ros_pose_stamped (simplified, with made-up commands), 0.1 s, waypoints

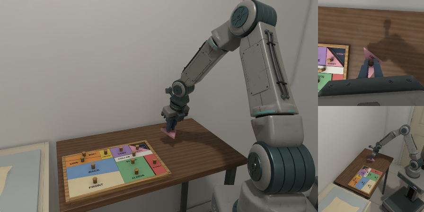R 287 -483 90, 18 -29 -94, -84 -55 1, 14. Base. Camera 340 449 554, 0 -93 -36, -100 -1 2
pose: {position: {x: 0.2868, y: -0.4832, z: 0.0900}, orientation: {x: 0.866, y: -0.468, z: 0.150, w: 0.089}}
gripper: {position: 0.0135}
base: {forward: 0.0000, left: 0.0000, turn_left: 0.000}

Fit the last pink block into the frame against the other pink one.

pose: {position: {x: 0.3498, y: -0.4649, z: 0.0894}, orientation: {x: 0.924, y: -0.340, z: 0.165, w: 0.061}}
gripper: {position: 0.0000}
